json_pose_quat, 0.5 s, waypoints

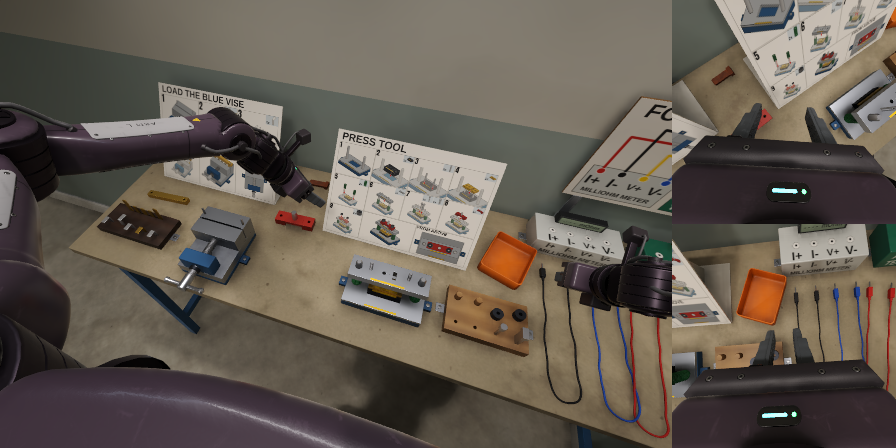R 569 -340 1028, 54 0 -84, 0 -100 0, 25. L 615 251 1043, 41 -35 -84, -64 -77 1, 63. Base. Camera 128 23 1618, 57 20 -80, 32 -95 0
{"right": {"position": [0.569, -0.340, 1.028], "rotation": [0.000, 0.960, -0.001, 0.279], "gripper": 0.025}, "left": {"position": [0.615, 0.251, 1.043], "rotation": [0.099, 0.902, -0.328, 0.263], "gripper": 0.063}, "base": [0.000, 0.000, 0.000]}

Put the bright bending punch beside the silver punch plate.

{"right": {"position": [0.481, -0.303, 0.987], "rotation": [0.002, 0.965, -0.001, 0.262]}, "left": {"rotation": [0.098, 0.902, -0.328, 0.263]}}
